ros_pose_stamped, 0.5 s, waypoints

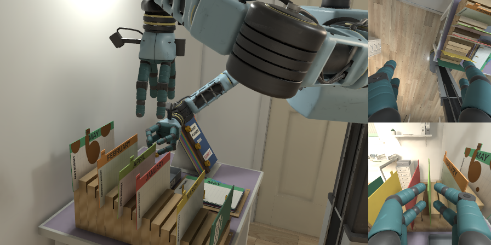R 472 -126 217, 24 95 -20, 97 -25 0, 13, tips 19 -14 131, 19 15 132, -19 14 131, -19 -15 131. L 415 218 461, 0 0 -100, 0 -100 0, 112, tips 19 66 131, 19 -66 131, -19 -66 131, -19 66 131. Base. Camera 301 895 663, 8 -94 -33, -99 -11 6
right_pose: {position: {x: 0.4717, y: -0.1258, z: 0.2170}, orientation: {x: -0.613, y: -0.475, z: -0.499, w: 0.387}}
right_gripper: {position: 0.0134}
right_thumb: {thumb_x: 0.0186, thumb_y: -0.0143, thumb_z: 0.1313}
right_index: {index_x: 0.0186, index_y: 0.0153, index_z: 0.1316}
right_middle: {middle_x: -0.0186, middle_y: 0.0143, middle_z: 0.1312}
right_ring: {ring_x: -0.0186, ring_y: -0.0147, ring_z: 0.1307}
left_pose: {position: {x: 0.4153, y: 0.2175, z: 0.4613}, orientation: {x: -1.000, y: 0.000, z: 0.001, w: 0.001}}
left_gripper: {position: 0.1117}
left_thumb: {thumb_x: 0.0186, thumb_y: 0.0661, thumb_z: 0.1310}
left_index: {index_x: 0.0186, index_y: -0.0661, index_z: 0.1310}
left_middle: {middle_x: -0.0186, middle_y: -0.0661, middle_z: 0.1310}
left_ring: {ring_x: -0.0186, ring_y: 0.0661, ring_z: 0.1310}
base: {forward: 0.0000, left: 0.0000, turn_left: 0.000}

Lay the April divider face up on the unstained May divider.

right_pose: {position: {x: 0.4738, y: -0.1169, z: 0.2024}, orientation: {x: -0.615, y: -0.475, z: -0.498, w: 0.386}}
right_thumb: {thumb_x: 0.0186, thumb_y: -0.0141, thumb_z: 0.1313}
right_index: {index_x: 0.0186, index_y: 0.0150, index_z: 0.1315}
right_middle: {middle_x: -0.0186, middle_y: 0.0144, middle_z: 0.1312}
right_ring: {ring_x: -0.0186, ring_y: -0.0147, ring_z: 0.1306}
left_pose: {position: {x: 0.4152, y: 0.2176, z: 0.4613}, orientation: {x: -1.000, y: 0.000, z: 0.001, w: 0.001}}
base: {forward: -0.0001, left: 0.0000, turn_left: 0.000}
